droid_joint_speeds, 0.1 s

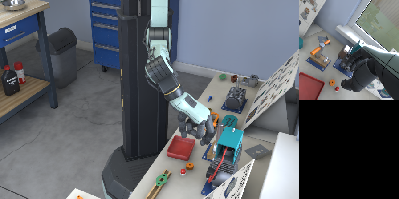R joints 19 20 84 33 -86 -62, 641 -68 152, 1 0 -100, 70 72 1, 48, tips 19 23 149, 31 90 150, 8 90 150, -13 48 79. Torso joints 789. Camera 1486 -505 887, -80 27 -53, 31 95 0

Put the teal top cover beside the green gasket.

[-0.10, 0.24, 0.30, -0.07, -0.41, 0.37, 0.42, 0.000, -0.026, 0.000, 0.001, 0.027, 0.000, 0.000, 0.027, 0.000, 0.000, 0.000, 0.000, 0.000]
